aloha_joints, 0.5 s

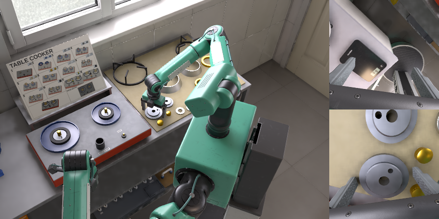R joints 93 72 -121 121 -105 66 -32, 435 -372 25, 0 -1 -100, -100 9 0, 108. L joints 101 70 -78 130 -72 105 -117, 406 310 322, 0 0 -100, 0 -100 0, 110. Torso joints 617. Base. Camera -18 764 1428, 22 -63 -75, -93 -36 3
[1.771, 1.217, -1.361, 2.265, -1.257, 1.827, -2.046, 1.00, 1.617, 1.248, -2.112, 2.110, -1.834, 1.146, -0.565, 0.98, 0.617, 0.000, 0.000, 0.000]

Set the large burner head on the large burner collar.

[1.771, 1.217, -1.361, 2.265, -1.257, 1.827, -2.046, 1.00, 1.644, 1.249, -2.143, 2.111, -1.829, 1.126, -0.568, 0.73, 0.617, 0.000, 0.000, 0.000]
